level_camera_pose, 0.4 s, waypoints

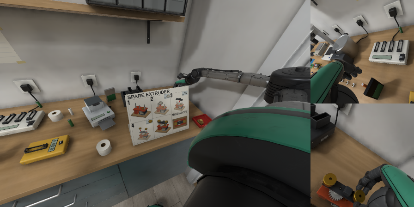R 176 383 622, -9 99 -6, -38 2 93, 19, tips 15 30 124, 24 64 126, 6 64 126, -10 42 58, -22 41 52. L -539 247 181, 0 100 0, 92 0 -38, 96, tips 15 12 123, 21 -106 124, 4 -106 125, -13 -107 122, -28 -104 102. Base. Head -42 33. Camera 477, 4 60 80, 100 -7 0
R544596406491599494462502593019t500500500i500500500m500500500r500500500l500500500 L365562295500600500592500462096t500500500i500500500m500500500r500500500l500500500 B500500500 E500500

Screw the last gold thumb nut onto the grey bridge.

R545595404492599491462505592026t500496500i500503500m501503500r500499501l501500500 E501500
